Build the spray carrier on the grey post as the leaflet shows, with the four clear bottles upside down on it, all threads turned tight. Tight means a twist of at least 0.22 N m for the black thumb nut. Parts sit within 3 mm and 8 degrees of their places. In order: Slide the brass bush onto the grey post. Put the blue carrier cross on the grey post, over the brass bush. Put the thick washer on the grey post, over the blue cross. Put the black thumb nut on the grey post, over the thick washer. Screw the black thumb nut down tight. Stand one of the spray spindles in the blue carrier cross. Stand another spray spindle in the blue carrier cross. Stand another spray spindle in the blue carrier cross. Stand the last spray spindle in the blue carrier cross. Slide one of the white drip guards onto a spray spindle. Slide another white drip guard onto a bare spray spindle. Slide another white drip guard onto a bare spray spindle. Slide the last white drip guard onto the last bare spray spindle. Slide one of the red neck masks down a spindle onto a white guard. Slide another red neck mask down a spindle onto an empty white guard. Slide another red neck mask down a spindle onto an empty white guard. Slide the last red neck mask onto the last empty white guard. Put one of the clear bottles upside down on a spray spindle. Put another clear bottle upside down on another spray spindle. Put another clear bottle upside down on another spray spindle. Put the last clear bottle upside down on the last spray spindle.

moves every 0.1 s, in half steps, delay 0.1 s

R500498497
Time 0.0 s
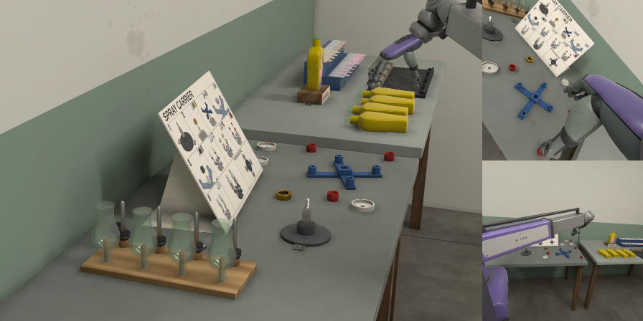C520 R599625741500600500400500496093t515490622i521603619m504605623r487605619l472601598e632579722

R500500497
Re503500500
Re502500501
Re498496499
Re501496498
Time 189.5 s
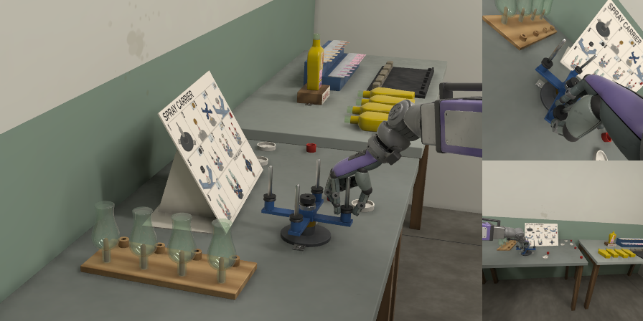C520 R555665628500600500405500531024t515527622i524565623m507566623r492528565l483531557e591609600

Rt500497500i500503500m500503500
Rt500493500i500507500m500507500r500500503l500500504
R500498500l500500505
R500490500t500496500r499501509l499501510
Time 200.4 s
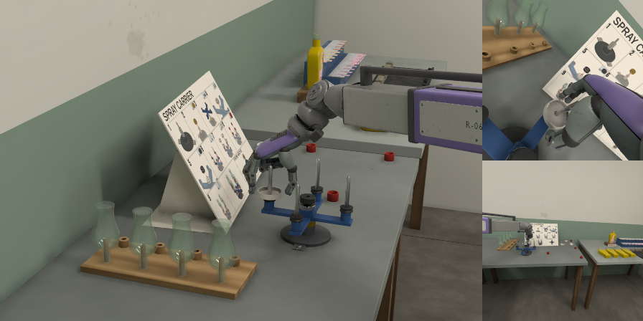C520 R516659643500600500401500513063t515508622i524586623m507586623r492529571l482531562e556606622

R500430497r499502505
R498410496
R489408485500504500500l500501502
R469428455500508500500
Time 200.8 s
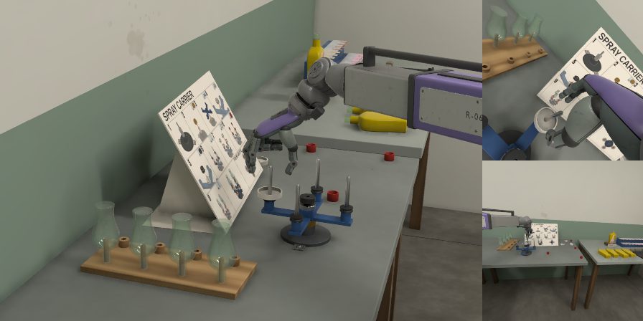C520 R515646643500600500401500513063t515508622i524586623m507586623r491532578l482532569e556596621

R446456425500514500500
R433482406500518500500
R429496401500518500500
R427502400500518500500
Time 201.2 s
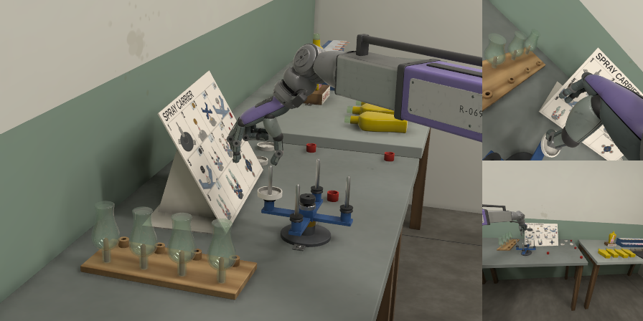C520 R504638626501600500403500524063t515508622i524586623m507586623r491532578l482532570e547587603

R427504400499518502500
R427504400499518502500
R429504401499518502500
R428504402500518500500
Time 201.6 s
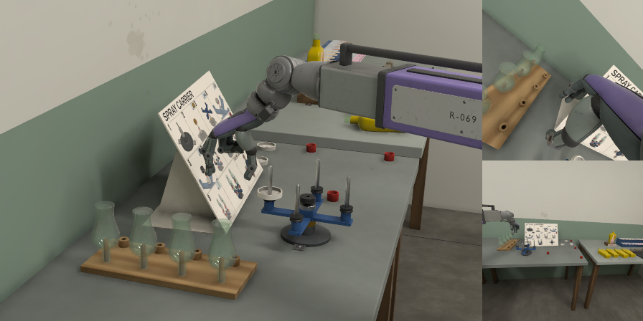C520 R491639609500600500406500534063t515508622i524586623m507587623r491532578l482532570e539588589

R431504408500518500500
R440502416500516500500
R455500437499512502500
R474500464
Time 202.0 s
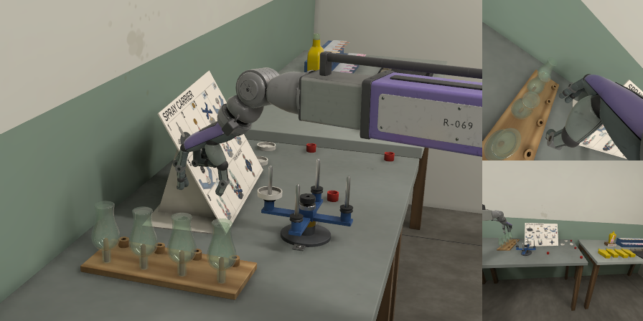C520 R478640591501600500411501546063t515508622i524586623m507587623r491532578l482532570e525588568

hold
hold
hold
hold
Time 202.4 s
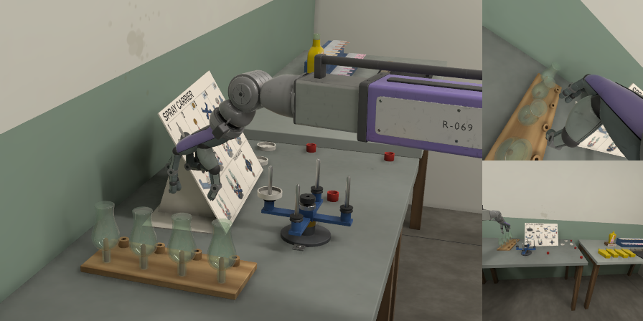C520 R477640589500600500411500546063t515508622i524586623m507586623r491532578l482532570e524589566

hold
R504498501
hold
R503498502
hold
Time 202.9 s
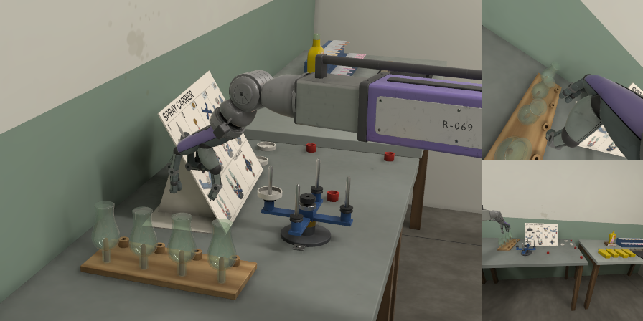C520 R477640589500600500411500546063t515508622i524586623m507586623r491532578l482532570e525589567

hold
hold
B500499500
B500495500
B501490500
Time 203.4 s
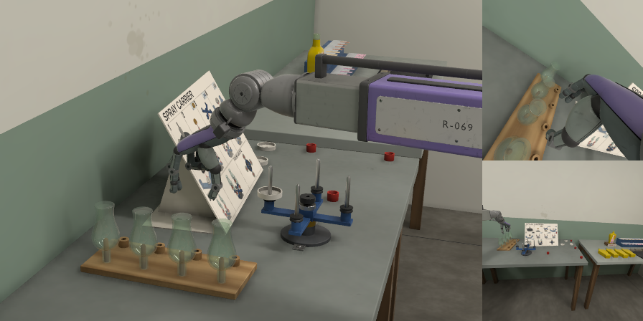C520 R477640590500600500411500546063t515508622i524586623m507587623r491532578l482532570e525589567

B501484500
B501478500
B501471500
B502465500
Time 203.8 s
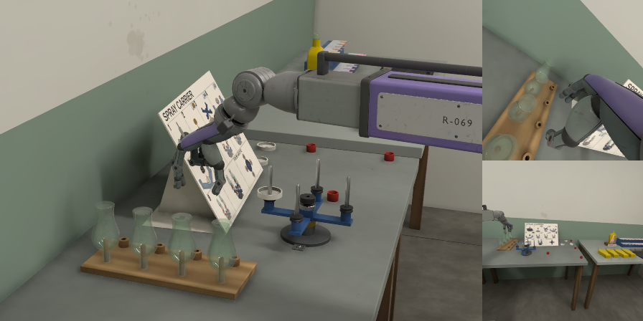C520 R479640596500600500411500546063t515508622i524586623m507586623r491532578l482532570e526589573

B502460500
B502455500
B502450500
B502445500
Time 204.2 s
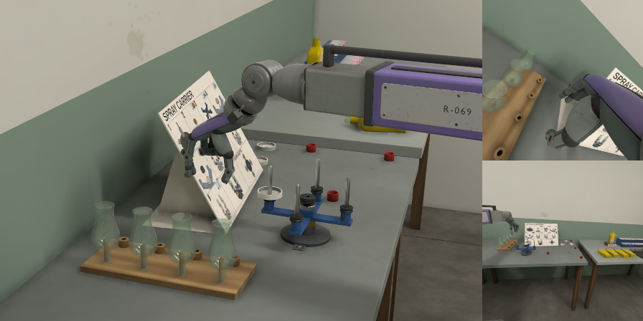C520 R483640613500600500411500546063t515508622i524586623m507586623r491532578l482532570e530589588

B503440500
B503436500
B503433500
B503431500
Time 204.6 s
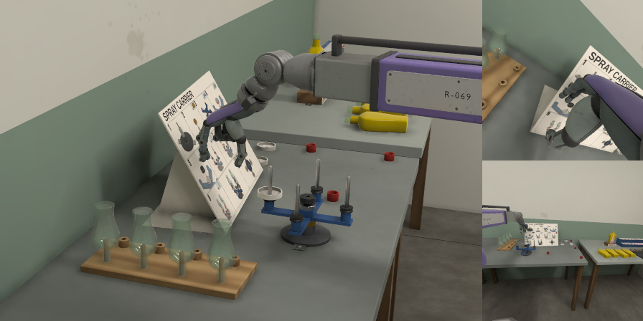C520 R490640638500600500411500546063t515508622i524586623m507587623r491532578l482532570e537589612

B504428501
B504425501
B503425500
R503498500 B503423500
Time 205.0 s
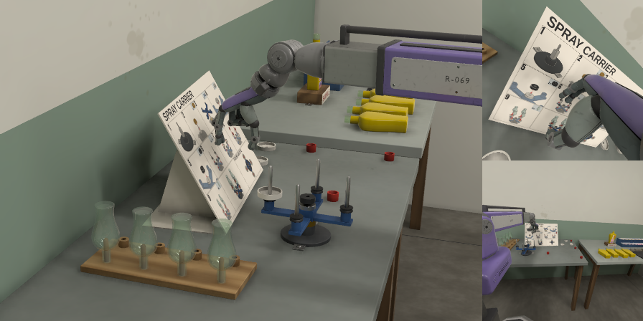C520 R498640666500600500411500546063t515508622i524586623m507586623r491532578l482532570e544589640

B503423500
B504422500
B504424500
B504423500
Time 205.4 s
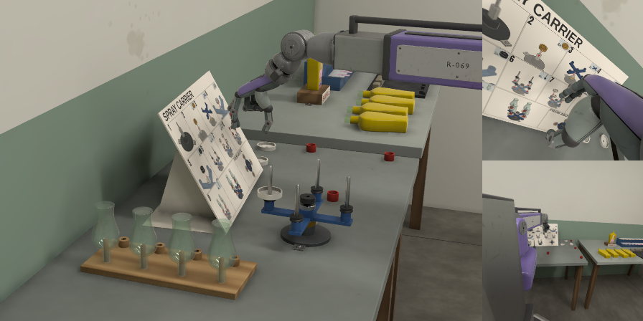C520 R506640697500600500411500546063t515508622i524586623m507586623r491532578l482532570e553589671

B503426500
B503428500
B503430500
B503433500
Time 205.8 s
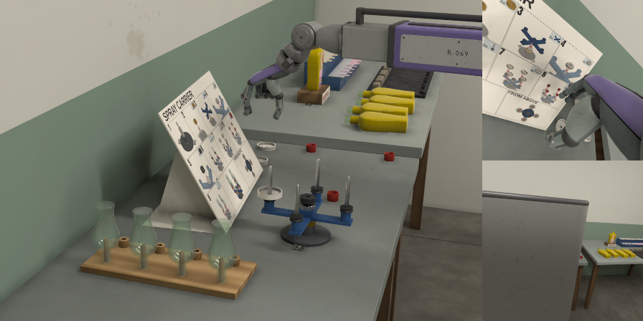C520 R514640727500600500411500546063t515508622i524586623m507586623r491532578l482532570e561589701

B503437500
B503440500
B503444500
B502449501
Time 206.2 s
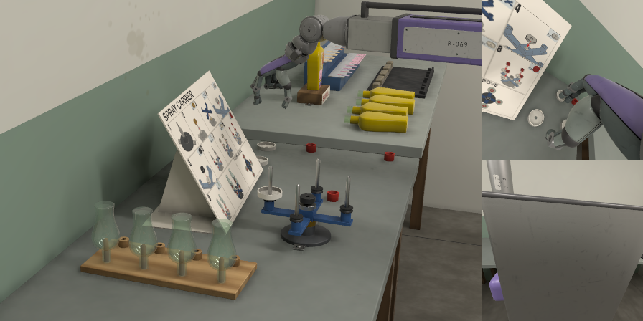C520 R522640755500600499411500546063t515508622i524586623m507586623r491532578l482532570e569589732

B502453501
B502458500
B502465499
B501470500
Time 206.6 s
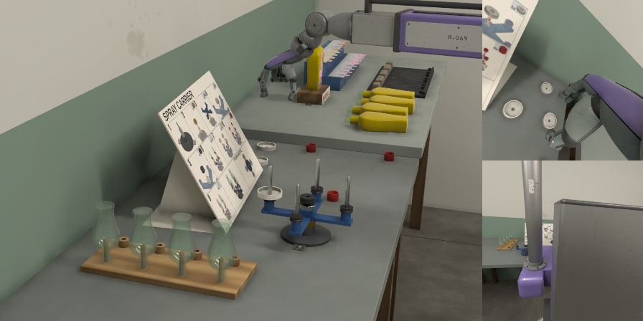C520 R526640770500600499411500546063t515508622i524586623m507586623r491532578l482532570e573589746

B501476500
B501482500
B501489500
B500494500
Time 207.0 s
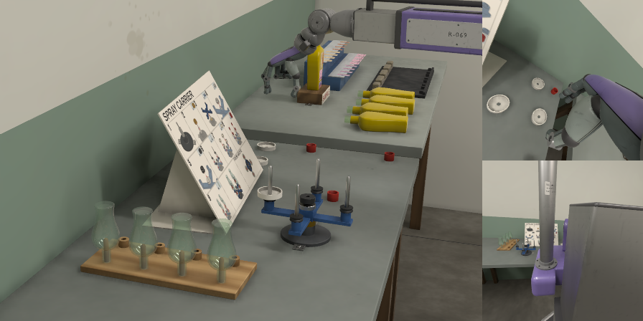C520 R528640780500600499411500546063t515508622i524586623m507586623r491532578l482532570e576589757

hold
hold
hold
hold
